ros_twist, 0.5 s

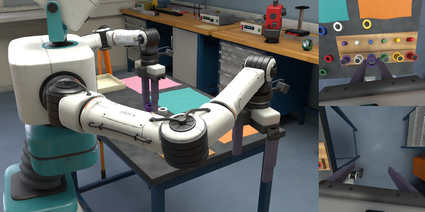R 485 -355 115, 0 0 -100, 0 -100 0, 128. L 387 160 95, -1 -1 -100, 28 -96 1, 41. Base. Camera -26 -1048 628, 32 86 -39, 93 -35 -2

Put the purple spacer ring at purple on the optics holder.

right_twist: {linear: {x: 0.000, y: 0.000, z: 0.000}, angular: {x: 0.00, y: 0.00, z: 0.00}}
right_gripper: {position: 0.128}
left_twist: {linear: {x: 0.050, y: 0.173, z: -0.001}, angular: {x: 0.00, y: -0.01, z: 0.00}}
left_gripper: {position: 0.036}
cmd_vel: {linear: {x: 0.000, y: 0.000}, angular: {z: 0.000}}
